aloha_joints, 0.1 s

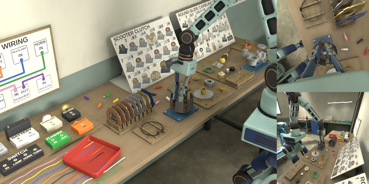R joints 34 27 39 122 -12 35 -68, 442 50 916, 4 17 -98, 98 -19 1, 21. Torso joints 354. Base. Camera -227 1211 1778, 52 -67 -53, -80 -60 -2
[0.586, 0.467, 0.688, 2.124, -0.204, 0.607, -1.179, 0.15, 0.354, 0.000, 0.000, 0.000]

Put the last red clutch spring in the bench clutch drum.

[0.637, 0.408, 0.714, 2.064, -0.177, 0.730, -1.224, 0.20, 0.354, 0.000, 0.000, 0.000]
